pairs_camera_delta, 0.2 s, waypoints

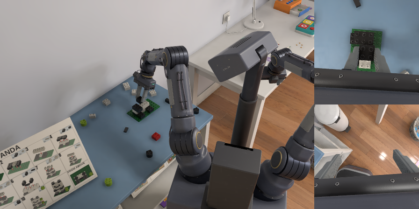R 522 -104 1517, 2 41 91, 100 -4 0, 110. L -87 -34 1648, -25 88 41, -72 -46 53, 30. Base. Camera 1193, -3 -73 -68

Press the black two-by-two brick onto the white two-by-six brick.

R: position x=+0 y=+0 z=+0 | L: position x=+0 y=+3 z=+2 rotation rx=+0.0 ry=+0.1 rz=+0.0 grip=-30 | base forward=+0 left=+0 turn_left=+0.0
